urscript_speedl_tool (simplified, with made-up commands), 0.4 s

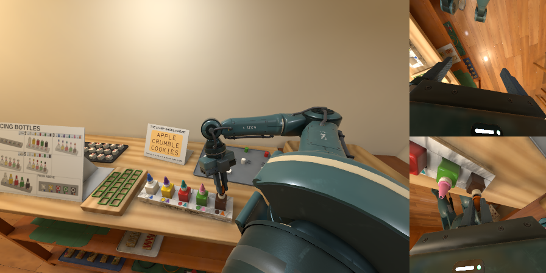R 59 391 304, 18 93 -32, 88 -1 48, 13. L -318 238 -13, 0 100 0, -67 0 -74, 110. Base. Head -48 31. Camera 518, 0 52 85, 100 0 0

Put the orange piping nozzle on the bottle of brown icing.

right: speedl(in_tool([0.009, 0.000, 0.022, 0.00, 0.00, 0.00]), a=5)
right: rq_move(255)
left: speedl(in_tool([0.000, 0.000, 0.000, 0.00, 0.00, 0.00]), a=5)
left: rq_move(0)
set_base([0.000, 0.000, 0.000])
set_head([0.00, 0.00])
